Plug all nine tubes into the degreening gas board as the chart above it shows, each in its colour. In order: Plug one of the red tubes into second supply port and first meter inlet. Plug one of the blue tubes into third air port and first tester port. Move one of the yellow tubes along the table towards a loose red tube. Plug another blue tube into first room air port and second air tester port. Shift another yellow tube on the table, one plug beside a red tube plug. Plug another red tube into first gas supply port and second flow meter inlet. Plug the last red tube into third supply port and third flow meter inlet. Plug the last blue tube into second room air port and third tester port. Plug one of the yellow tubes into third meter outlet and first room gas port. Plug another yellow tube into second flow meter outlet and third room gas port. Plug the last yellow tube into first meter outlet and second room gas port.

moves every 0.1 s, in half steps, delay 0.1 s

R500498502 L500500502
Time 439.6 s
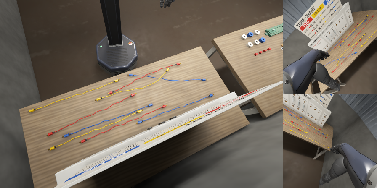C572 R361608395500600500516500401096t515488623i521606624m504606625r487607622l472604602e331610472 L530611407500600500484500599096t515512623i521394624m504394625r487393622l472396602e576612461

Lm500502500
Li498500500m500519499r500511501l500502501
L501498504i496500500m500544485r500542494l502524507
Li495500500m502556462r502564467l506554496
Li496500500m502543456r503553448l507562468
Lm502520467r502526452l504540454
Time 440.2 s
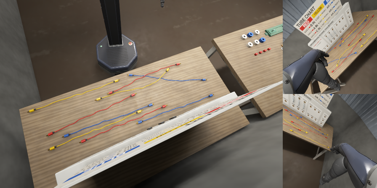C572 R361608395500600500516500401096t515488623i521606624m504606625r487607622l472604602e331610472 L530611407500600500484500599077t515512623i517395624m505446601r488448605l475435607e576612460

Ll502514464
Lm500502493r500500492
Lm500500495l501500497
Rm500498500 Lr500499499l501500498
Ri498500500m500481499r500489501l500498501 Ll501500498
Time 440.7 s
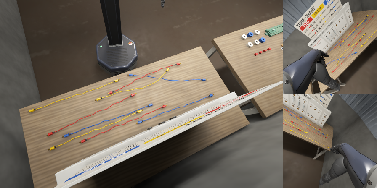C572 R361608395500600500516500401096t515488623i521606624m504606625r487607622l472604602e331610472 L530611407500600500484500599072t515512623i515395624m506457575r490460567l479462563e576612460

Ri496500500m500456485r500458494l502476507
Ri495500500m502444462r502436467l506446496 Ll500500498
Ri496500500m502457456r503447447l507438468
Rm502480467r502475452l504460454
Rl502486464 Ll500499499
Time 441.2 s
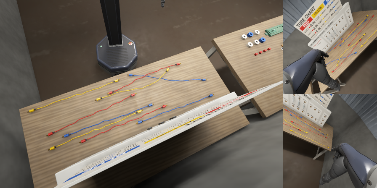C572 R361608395500600500516500401072t515488623i516605624m506546586r490540582l478542588e331610472 L530611407500600500484500599072t515512623i515395624m506456574r490460566l479462561e576612460

Rm500498493r500500493
Rm500500495r500500498l501500497
Rl501500498 B502500501
Rr500500499l501500498 B509501504
B518501507
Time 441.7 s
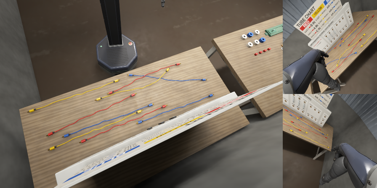C572 R361608395500600500517500401072t515488623i515605624m506544574r490540567l479538563e332610472 L530611407500600500483500599072t515512623i515395624m506456574r490460566l478461560e576612460

Rl500500498 B527502511
R505502493 B535502514
B542503517
Rl500501499 B547504519
B551504521
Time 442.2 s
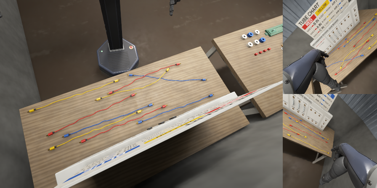C572 R371608372500600500522500402072t515488623i515605624m506544574r490540566l479538561e337610450 L539611393500600500478500598072t515512623i515395624m506456574r490460566l478461560e582612450

B554504523
B556505524
B556505523
B555505522
B553504522
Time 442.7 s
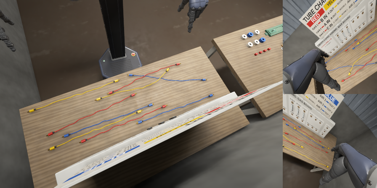C572 R392609335500600500530500405072t515488623i515605624m506544574r490540566l478539560e350610411 L557611371500600500470500595072t515512623i515395624m506456574r490460566l478461560e595612432

B549504521
B544503518
B537503515
B530502513
B522501510
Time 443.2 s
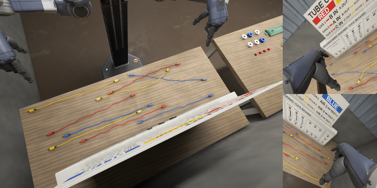C572 R410609307500600501537501407072t515488623i515605624m506544574r490540566l478539560e364610379 L573611355500600500463500593072t515512623i515395624m506456574r490460566l478461560e606612418

B514501506
hold
hold
hold
hold
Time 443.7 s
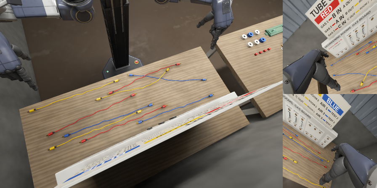C572 R414608303500600500538500408072t515488623i515605624m506544574r490540566l478539560e368610371 L576611353500600500462500592072t515512623i515395624m506456574r490460566l478461560e610612415

hold
hold
hold
hold
hold
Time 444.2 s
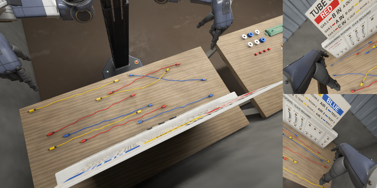C572 R414609302500600500538500408072t515488623i515605624m506544574r490540566l478539560e368610370 L576611352500600500462500592072t515512623i515395624m506456574r490460566l478461560e610612415

R502506500489490506500t500508501i500487501 L498506498502500498500t500492501i500513501e500496502
R505514493477482515500t500512501i500483499 L496514493501500496500t500488501i500517499e499490504
R506516491473480518500t500512501i500485496 L494518491501500496500t500488501i500515496e500498502
R505516493475480518500t500511498i500487486 L494516493501500496500t500489498i500513486e499500496
R505516493475478516500t500511492i501488484 L494516493503500495500t500489492i501512484e500494500
